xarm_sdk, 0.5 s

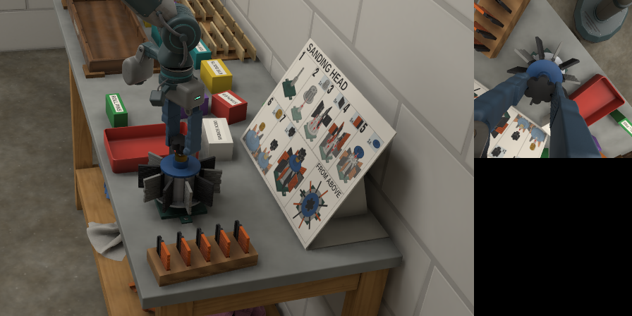R 641 -27 151, 1 0 -100, -48 88 0, 42. Camera 292 -1296 993, 30 78 -55, 95 -31 8
arm.set_servo_cartesian([641.1, -26.8, 151.4, -179.7, 0.3, -151.4])
arm.set_gripper_position(395)

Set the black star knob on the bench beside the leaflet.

arm.set_servo_cartesian([631.1, -47.5, 153.1, -180.0, 0.0, -84.3])
arm.set_gripper_position(311)
